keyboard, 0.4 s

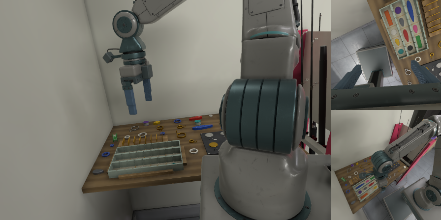R -99 200 611, -1 100 -2, 29 2 96, 110. Base. Camera 485, -4 35 93, 99 12 0

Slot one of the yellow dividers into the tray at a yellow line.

> a11 f50 w57 k2 e31 j1
